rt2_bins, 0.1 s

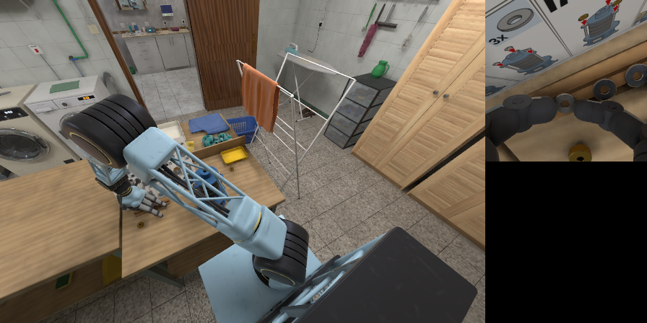R 631 415 817, 0 0 -100, -55 -84 1, 16, tips 0 -21 157, 30 107 171, 0 18 160, -30 107 170. Base. Camera 8 163 1632, 58 -35 -73, -51 -86 0

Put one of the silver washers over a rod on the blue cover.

0 128 127 139 128 128 131 254 128 128 128 128 128 128 128 128 128 128 126 129 128 128 128
